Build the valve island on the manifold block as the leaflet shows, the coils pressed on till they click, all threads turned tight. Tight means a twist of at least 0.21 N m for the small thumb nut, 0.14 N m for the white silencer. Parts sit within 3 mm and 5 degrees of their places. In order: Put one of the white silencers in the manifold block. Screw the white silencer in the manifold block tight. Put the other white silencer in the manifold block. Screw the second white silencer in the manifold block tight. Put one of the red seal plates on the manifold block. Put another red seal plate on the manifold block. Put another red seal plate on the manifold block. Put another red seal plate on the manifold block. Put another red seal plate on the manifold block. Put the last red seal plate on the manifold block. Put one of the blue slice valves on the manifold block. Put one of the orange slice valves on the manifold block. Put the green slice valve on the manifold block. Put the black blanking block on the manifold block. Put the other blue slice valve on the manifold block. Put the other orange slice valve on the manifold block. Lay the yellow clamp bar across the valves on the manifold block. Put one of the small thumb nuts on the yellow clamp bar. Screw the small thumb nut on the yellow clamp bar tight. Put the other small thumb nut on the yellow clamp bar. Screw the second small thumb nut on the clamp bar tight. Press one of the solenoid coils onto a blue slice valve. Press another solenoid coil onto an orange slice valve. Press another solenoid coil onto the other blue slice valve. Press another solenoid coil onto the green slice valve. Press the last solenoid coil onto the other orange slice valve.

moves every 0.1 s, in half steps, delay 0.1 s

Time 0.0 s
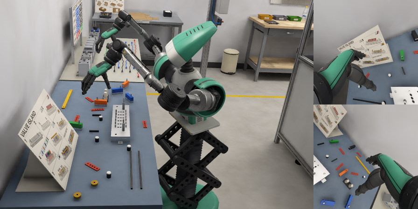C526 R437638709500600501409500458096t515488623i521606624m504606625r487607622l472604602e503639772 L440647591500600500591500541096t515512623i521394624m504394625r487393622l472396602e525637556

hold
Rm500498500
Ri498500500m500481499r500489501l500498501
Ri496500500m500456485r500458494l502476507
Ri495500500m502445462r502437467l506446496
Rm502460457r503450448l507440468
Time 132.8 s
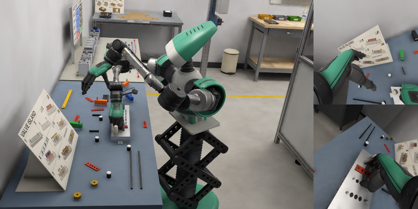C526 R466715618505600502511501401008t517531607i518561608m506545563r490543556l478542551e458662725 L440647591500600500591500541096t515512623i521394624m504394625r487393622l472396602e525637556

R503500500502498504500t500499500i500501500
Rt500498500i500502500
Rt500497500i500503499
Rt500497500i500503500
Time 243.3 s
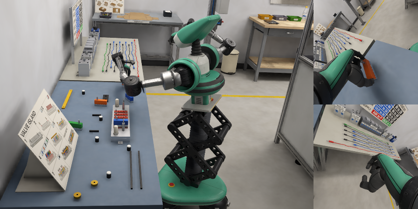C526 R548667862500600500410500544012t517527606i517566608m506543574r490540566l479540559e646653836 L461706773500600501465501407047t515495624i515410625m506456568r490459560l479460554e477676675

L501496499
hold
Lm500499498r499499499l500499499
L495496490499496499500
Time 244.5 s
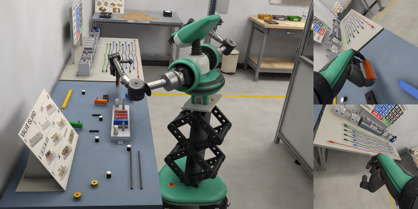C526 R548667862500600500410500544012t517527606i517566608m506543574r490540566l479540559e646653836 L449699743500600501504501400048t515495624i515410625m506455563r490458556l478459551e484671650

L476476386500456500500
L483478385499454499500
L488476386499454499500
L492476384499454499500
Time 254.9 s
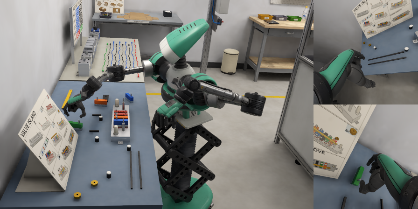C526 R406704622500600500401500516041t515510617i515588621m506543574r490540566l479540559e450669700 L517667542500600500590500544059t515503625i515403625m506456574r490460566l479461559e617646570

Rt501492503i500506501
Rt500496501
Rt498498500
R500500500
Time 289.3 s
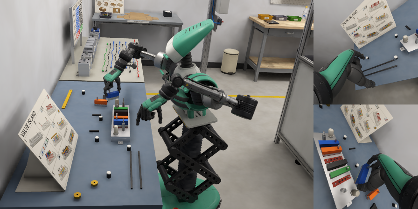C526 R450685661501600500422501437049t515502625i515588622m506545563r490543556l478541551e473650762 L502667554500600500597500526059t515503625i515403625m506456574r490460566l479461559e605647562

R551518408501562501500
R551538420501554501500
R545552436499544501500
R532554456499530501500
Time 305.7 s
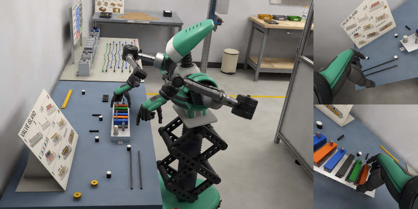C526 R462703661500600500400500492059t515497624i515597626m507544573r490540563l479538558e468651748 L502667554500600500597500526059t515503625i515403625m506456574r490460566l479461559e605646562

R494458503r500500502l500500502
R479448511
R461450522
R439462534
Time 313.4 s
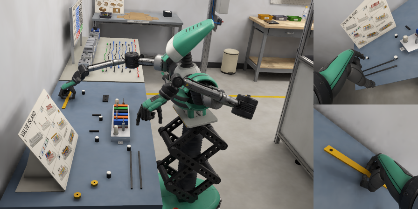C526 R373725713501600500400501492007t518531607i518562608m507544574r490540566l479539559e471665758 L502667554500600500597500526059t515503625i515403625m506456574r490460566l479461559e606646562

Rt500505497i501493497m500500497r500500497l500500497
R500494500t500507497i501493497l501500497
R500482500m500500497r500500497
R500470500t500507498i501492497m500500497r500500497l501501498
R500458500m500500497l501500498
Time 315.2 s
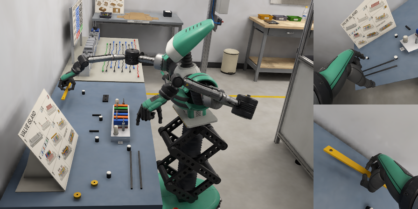C526 R373709713501600500400501492006t518532607i519560608m507545563r490543556l478542551e471660759 L502667554500600500597500526059t515503625i515403625m506456574r490460566l479461559e606646562

B504532474
B506544466
R502494489 B508550461
B508550461
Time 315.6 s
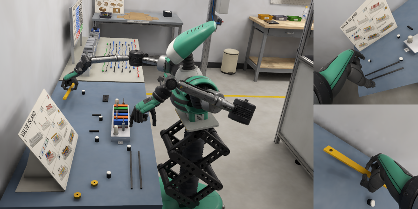C526 R378709714501600499400501500006t518532607i519560608m507545563r490543556l478542550e478660753 L494666545500600500598500518059t515503625i515403625m506456574r490460566l479461559e599646548

B507544465
B505533473
B503518485
hold
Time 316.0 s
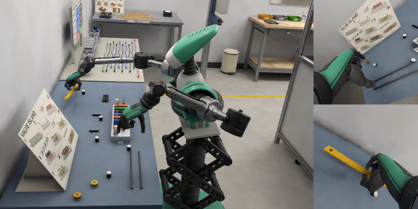C526 R383709713501600500400501509006t518532607i519560608m507545563r490543556l478542550e487660743 L483667535500600500600500509059t515503625i515403625m506456574r490460566l479461559e587646527

hold
hold
R501498499
hold
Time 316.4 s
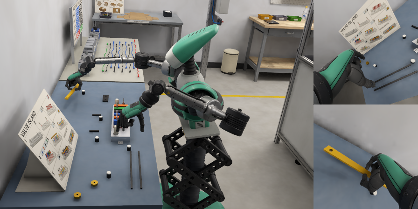C526 R384709715501600499400501510006t518532607i519560608m507545563r490543556l478542550e488660742 L483666536500600500600500509059t515503625i515403625m506456574r490460566l479461559e586646525

hold
hold
hold
hold
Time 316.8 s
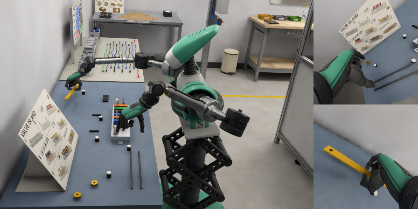C526 R384709714501600500400501509006t518532607i519560608m507545563r490543556l478542550e488660742 L483667535500600500600500509059t515503625i515403625m506456574r490460566l479461559e586646525

hold
R516494485
R535492470500498500500
R550488459500496500500
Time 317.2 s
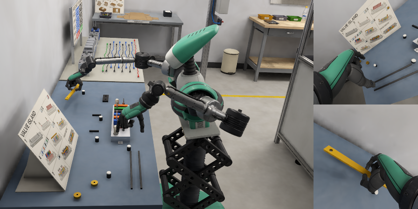C526 R386709712501600499400501509006t518532607i519560608m507545563r490543556l478542550e488660743 L483667535500600500600500509059t515503625i515403625m506456574r490460566l479461559e586646525

R560484452500496500500
R564482447500496500500
R565484446500496500500
R565484446500496500500
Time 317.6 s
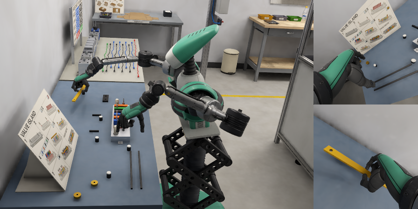C526 R398706702500600500400500507006t518532607i519560608m507545563r490543556l478542550e493659749 L483667535500600500600500509059t515503625i515403625m506456574r490460566l479461559e586646525

R564484445499496499500e510488512
R564484445499496499500
R565486446501496499500
R565486446501496499500
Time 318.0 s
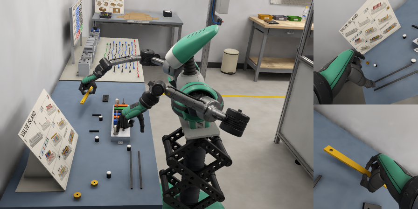C526 R411703690499600499400499504006t518532607i519560608m507545563r490543556l478542550e496657752 L483667535500600500600500509059t515503625i515403625m506456574r490460566l479461559e586646525

R564484445500494500500t500506497i501491495
R564484445
R563484446499496499500
R563484446499496499500e494484492
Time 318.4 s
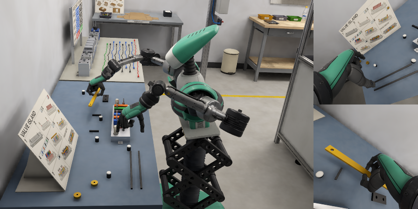C526 R425700678498600499400498501006t518532607i518560608m507545563r490543556l478542550e496656752 L483667535500600500600500509059t515503625i515403625m506456574r490460566l479461559e586646525

R564484447500496500500
R565484446501496499500
R564486445501496499500
R563486446500496500500
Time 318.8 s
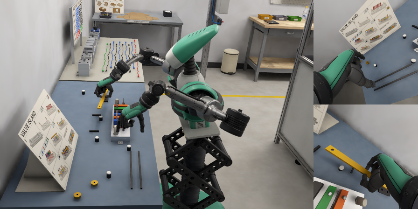C526 R438696667498600499400498498006t518532607i518560608m507545563r490543556l478542550e494654750 L483667535500600500600500509059t515503625i515403625m506456574r490460566l479461559e586646525

R563486446500496500500
R565486446500494500500
R565488446
R563488446500496500500e477480457
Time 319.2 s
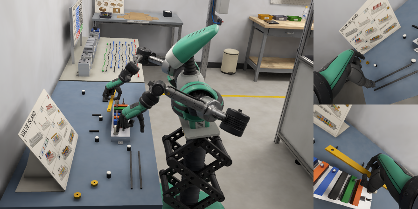C526 R451694655498600499400498495006t518532607i518560608m507545563r490543556l478542550e489652744 L483667535500600500600500509059t515503625i515403625m506456574r490460566l479461559e586646525

R563488446500496500500
R559494451500496500500
R552500458499496499500
R535510470
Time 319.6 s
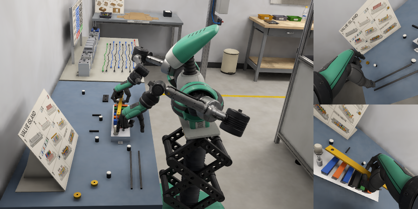C526 R464692644497600498400497492006t518532607i518560608m507545563r490543556l478542550e484649734 L483667535500600500600500509059t515503625i515403625m506456574r490460566l479461559e586646525

R520520483
R508516494
R501506499
hold
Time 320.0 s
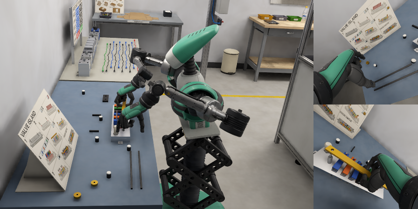C526 R468695641498600498400498492006t518532607i518560608m507545563r490543556l478542550e482649729 L483667535500600500600500509059t515503625i515403625m506456574r490460566l479461559e586646525

R500500500
hold
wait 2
R499502501500494497500
R499504501500490494500
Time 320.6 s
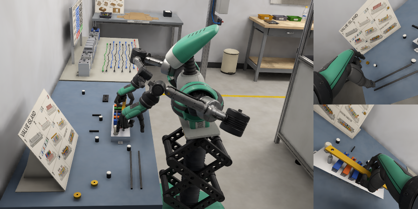C526 R468695641498600498400498491006t518532607i518560608m507545563r490543556l478542550e482650729 L483667535500600500600500509059t515503625i515403625m506456574r490460566l479461559e586646525

R499502501498492496500
hold
hold
hold
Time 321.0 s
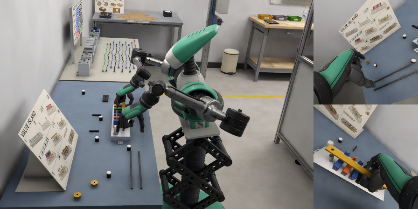C526 R468696641501600497401500486006t518532607i518560608m507545563r490543556l478542550e483651731 L483667535500600500600500509059t515503625i515403625m506456574r490460566l479461559e586646525

hold
R499500501499498499500
R499502501496498499500
R499504501496498499500
R499504501
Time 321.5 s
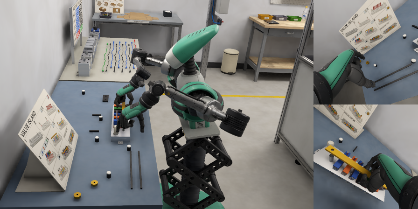C526 R467696641501600495401501485006t518532607i518560608m507545563r490543556l478542550e483651732 L483667535500600500600500509059t515503625i515403625m506456574r490460566l479461559e586646525

R500504500
R500506500
R500508500
R500508500
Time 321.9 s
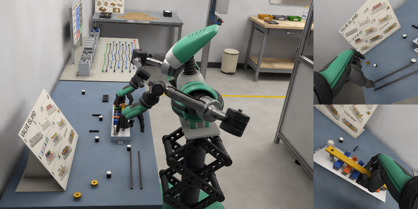C526 R467698641502600495401501485006t518532607i518560608m507545563r490543556l478542550e483652733 L483667535500600500600500509059t515503625i515403625m506456574r490460566l479461559e586646525

R500508500
R500510500
R500510500
R501510501e501498501
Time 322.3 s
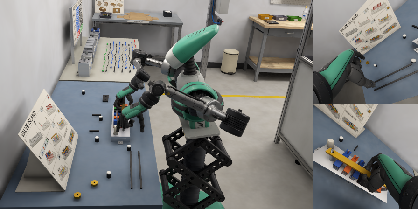C526 R467700641502600495401501485006t518532607i518560608m507545563r490543556l478542550e483653733 L483667535500600500600500509059t515503625i515403625m506456574r490460566l479461559e586646525

R501510501
R501514501
R500512500
R500508500t499506497i502491495
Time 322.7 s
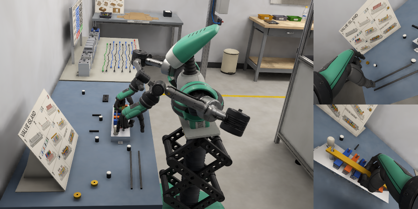C526 R467702641502600495401501485006t518532607i518560608m507545563r490543556l478542550e483654733 L483667535500600500600500509059t515503625i515403625m506456574r490460566l479461559e586646525

R500508500
R500510500
hold
R500506500
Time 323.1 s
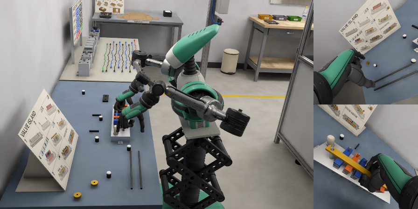C526 R467704641501600495401500485006t518532606i519560607m507545563r490543556l478542550e483655733 L483666535500600500600500509059t515503625i515403625m506456574r490460566l479461559e586646525

R500498500
R500498500
hold
hold
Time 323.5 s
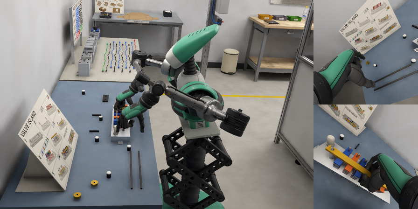C526 R467704641502600495401501485006t518532607i519560608m507545563r490543556l478542550e483655733 L483667535500600500600500509059t515503625i515403625m506456574r490460566l479461559e586646525

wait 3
Lt500502500i500498500
Lt500505499i500495499
Lt500507499i500493499
Lt500507499
hold
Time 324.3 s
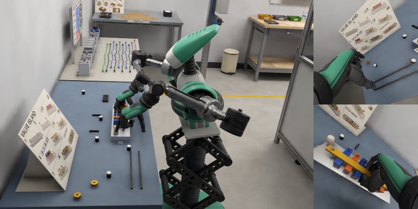C526 R467704641502600495401501485006t518532607i519560608m507545563r490543556l478542550e483655733 L483667535500600500600500509069t515510624i515396624m506456574r490460566l479461559e586646525

Li500499500
hold
hold
hold
